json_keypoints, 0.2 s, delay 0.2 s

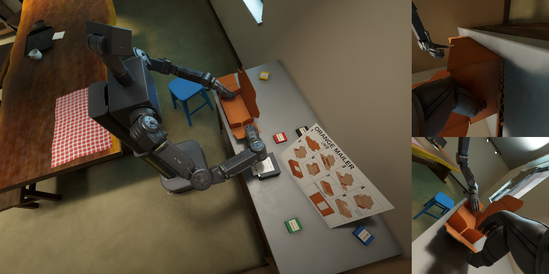R 526 -234 131, 12 34 -93, 6 93 35, 50, tips 13 8 104, 18 70 105, 4 70 105, -10 71 102, -23 73 92. L 554 129 37, 83 3 -56, -3 100 0, 0, tips 13 -38 102, 19 -48 103, 4 -48 101, -10 -64 102, -23 -66 92. Base. Camera 305 -661 1119, -1 45 -89, 95 -27 -14
{"right": {"points": [511.8, -274.9, 243.2, 523.8, -266.0, 119.2, 527.9, -201.1, 143.7], "thumb": [12.6, 8.2, 104.3], "index": [17.6, 70.4, 105.2], "middle": [3.6, 70.4, 104.9], "ring": [-10.5, 71.1, 102.2], "little": [-23.2, 72.7, 91.9]}, "left": {"points": [454.5, 125.9, 103.8, 553.7, 139.2, 36.9, 554.4, 119.2, 36.9], "thumb": [13.2, -38.0, 102.5], "index": [19.4, -48.4, 102.8], "middle": [4.3, -48.4, 100.6], "ring": [-10.4, -64.0, 102.2], "little": [-23.3, -65.7, 91.5]}, "base": [0.0, 0.0, 0.000]}

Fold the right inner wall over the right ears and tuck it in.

{"right": {"points": [503.0, -332.0, 226.2, 522.9, -314.5, 104.1, 529.3, -252.2, 133.8], "thumb": [12.7, 8.1, 104.3], "index": [17.7, 70.0, 105.2], "ring": [-10.5, 70.6, 102.1]}, "left": {"points": [453.2, 126.2, 98.6, 553.4, 139.4, 33.1, 554.1, 119.4, 33.1], "thumb": [17.1, -55.6, 93.2], "index": [17.3, -39.7, 99.3], "middle": [3.7, -41.9, 96.4], "ring": [-10.4, -63.8, 102.2], "little": [-23.6, -66.0, 91.2]}, "base": [0.2, 0.0, 0.000]}
